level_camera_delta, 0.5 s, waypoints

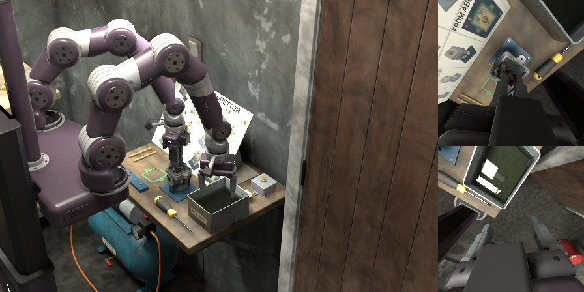R -1 1072 1381, 0 100 0, 99 0 -10, 79. L -139 1132 1621, 0 100 0, -37 0 -93, 18. Base. Camera 1255, 0 55 83, 100 0 0

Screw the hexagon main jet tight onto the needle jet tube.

R499500499500500500500 L499500499500364499500 B500500500
